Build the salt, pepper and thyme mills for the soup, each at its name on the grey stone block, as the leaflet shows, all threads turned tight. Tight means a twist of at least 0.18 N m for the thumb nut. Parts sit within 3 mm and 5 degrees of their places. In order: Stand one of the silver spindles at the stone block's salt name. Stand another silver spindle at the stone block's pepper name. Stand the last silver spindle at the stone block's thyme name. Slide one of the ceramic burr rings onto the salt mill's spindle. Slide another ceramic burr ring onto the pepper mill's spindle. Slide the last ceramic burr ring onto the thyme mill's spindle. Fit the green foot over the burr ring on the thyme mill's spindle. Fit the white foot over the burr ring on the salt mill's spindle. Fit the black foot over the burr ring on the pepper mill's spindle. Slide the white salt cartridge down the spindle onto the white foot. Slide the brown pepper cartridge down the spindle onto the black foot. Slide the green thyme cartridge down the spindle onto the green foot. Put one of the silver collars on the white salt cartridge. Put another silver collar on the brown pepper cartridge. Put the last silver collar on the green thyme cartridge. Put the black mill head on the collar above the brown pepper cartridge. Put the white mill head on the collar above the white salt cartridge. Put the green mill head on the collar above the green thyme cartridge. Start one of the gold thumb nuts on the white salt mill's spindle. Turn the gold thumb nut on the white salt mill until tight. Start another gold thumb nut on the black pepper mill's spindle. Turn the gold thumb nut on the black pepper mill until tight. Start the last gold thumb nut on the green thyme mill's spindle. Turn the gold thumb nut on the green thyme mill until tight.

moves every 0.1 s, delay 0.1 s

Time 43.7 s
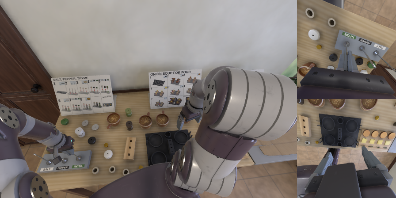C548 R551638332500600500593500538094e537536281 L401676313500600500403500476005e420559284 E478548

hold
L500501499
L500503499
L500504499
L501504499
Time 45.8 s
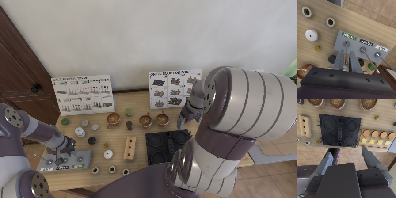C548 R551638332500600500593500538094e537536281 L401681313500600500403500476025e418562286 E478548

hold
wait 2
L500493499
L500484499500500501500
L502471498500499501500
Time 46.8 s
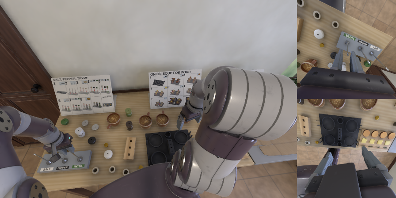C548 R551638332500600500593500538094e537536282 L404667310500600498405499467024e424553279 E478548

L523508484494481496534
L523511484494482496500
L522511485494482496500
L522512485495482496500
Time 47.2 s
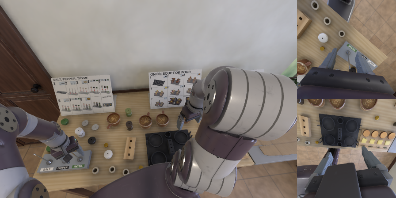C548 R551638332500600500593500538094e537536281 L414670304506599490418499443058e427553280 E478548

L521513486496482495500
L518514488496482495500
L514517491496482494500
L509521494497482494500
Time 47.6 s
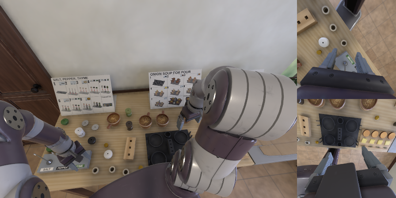C548 R551638332500600500593500538094e537536281 L422677299516598486436499423058e426556283 E478548

L505524497497482494500
L503525498497482494500
L502526499498482495500
L502526500498482495500
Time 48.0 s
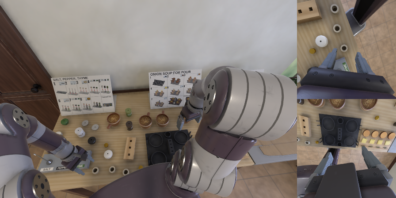C548 R551638332500600500593500538094e537536281 L425687297528595487459500409058e419565288 E478548

L502526500499483494500
L501524500500484494500
L501522500500485495500
L501516500500489497500
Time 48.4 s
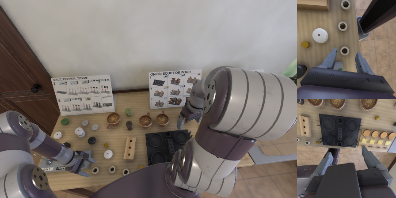C548 R551638332500600500593500538094e537536281 L425698298539592493482500402058e411576291 E478548

L501509500500493498500
L501503500
hold
L500499499
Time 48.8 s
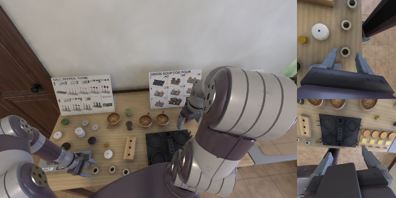C548 R551638332500600500593500538094e537536281 L426702298542591496491500400058e408582291 E478548

hold
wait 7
L502503500
L503507501501499500500
L503513501
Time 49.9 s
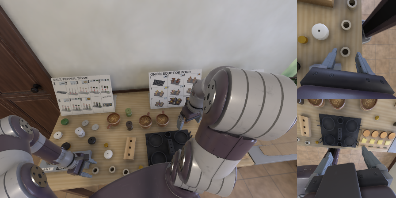C548 R551638332500600500593500538094e537536281 L426702298542591496491500400058e408582291 E478548

L503517500
L502515500
L501510499
L500504499500500500500
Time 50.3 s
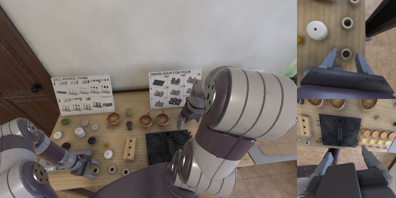C548 R551638332500600500593500538094e537536281 L427709299542591497492500400058e408588293 E478548

hold
hold
L501499499500500500464
hold
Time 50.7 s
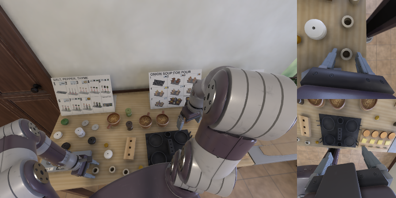C548 R551638332500600500593500538094e537536281 L427710299542591497492500400058e407589293 E478548

hold
L500500500
hold
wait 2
L500493499
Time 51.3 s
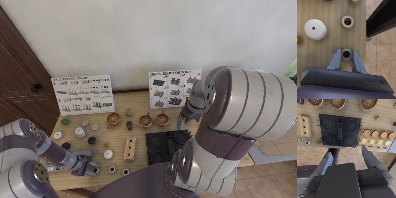C548 R551638332500600500593500538094e537536281 L427710299542591497492500400035e407589293 E478548

L500484499
L500470500
L500458499
L496449500500497499500
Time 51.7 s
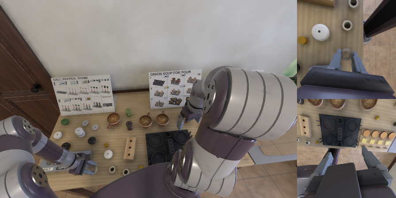C548 R551638332500600500593500538094e537536281 L427701299542591497492501400035e409583291 E478548

L491446500500494499500
L482447501499490499500
L474450503499486499500
L468457504499483499500
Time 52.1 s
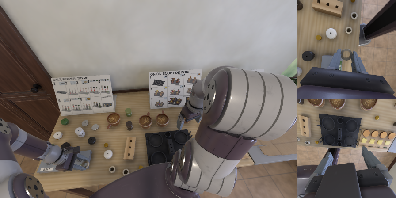C548 R551638332500600500593500538094e537536281 L421679300542591502503501400035e412564282 E478548

L464463505500482499500
L460471505500481500500
L456477505500481500500
L453486506500480500500
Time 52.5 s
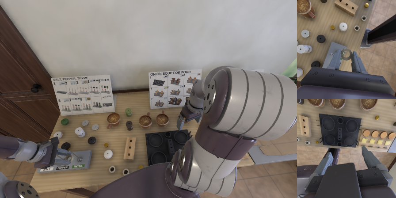C548 R551638332500600500593500538094e537536281 L405665302540591513530501405035e412555272 E478548

L450492506500480500500
L448497506500480500500
L447499506500481500500
L447500506500481501500
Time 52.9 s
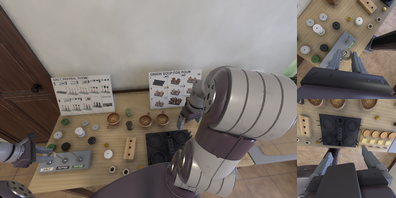C548 R551638332500600500593500538094e537536281 L384662305536590524556500417035e404557268 E478548

L447500506500480501500
L452502506500481501500
L460504505501483501500
L474506503501488501500
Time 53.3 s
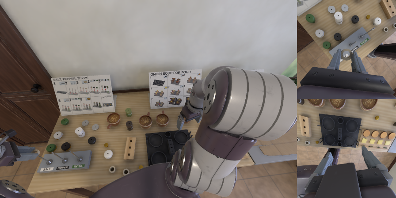C548 R551638332500600500593500538094e537536281 L363662308528590532576499435035e395564267 E478548

L487507501500492501500
L496504500500496501500
hold
hold
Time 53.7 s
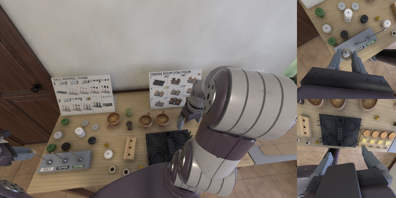C548 R551638332500600500593500538094e537536281 L358665309524590535582500443035e391568267 E478548

hold
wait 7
L501503501
L502509503
L502520502
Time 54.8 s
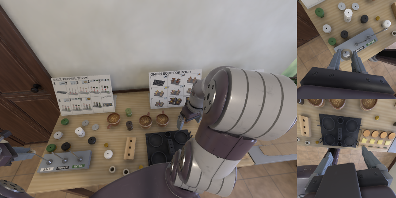C548 R551638332500600500593500538094e537536281 L358665309524591535582500443035e391568267 E478548

L501529501
L501533500
L501535499
L501535499
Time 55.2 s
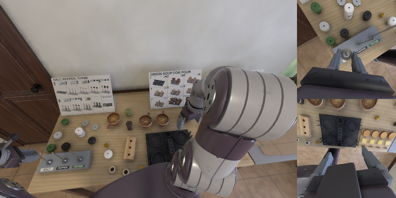C548 R551638332500600500593500538094e537536281 L358676310525590535582500443035e387575269 E478548

L501535499
L501534499
L501533499
L501526499
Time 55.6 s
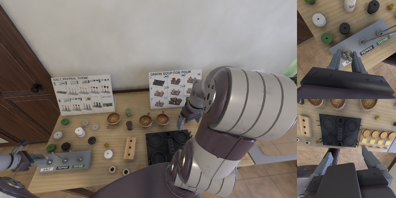C548 R551638332500600500593500538094e537536281 L358692310525590535582500443035e383586271 E478548

L501517499
L501511499
L501507499
L501503500
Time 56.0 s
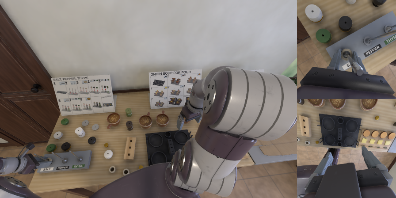C548 R551638332500600500593500538094e537536281 L358701310524590535582500443035e381593272 E478548

L501500500
hold
hold
L501500500500500500514
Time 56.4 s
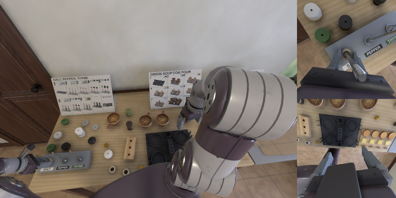C548 R551638332500600500593500538094e537536281 L358702310524590535582500443034e381594272 E478548

hold
hold
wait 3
L501499499
hold
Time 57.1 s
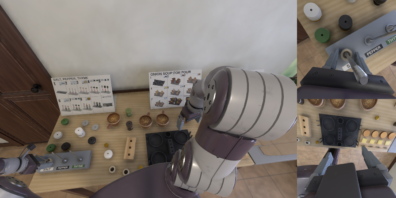C548 R551638332500600500593500538094e537536281 L358702310524590535582500443048e381594272 E478548

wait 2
L502492499
L502483499
L501469499
L501457500
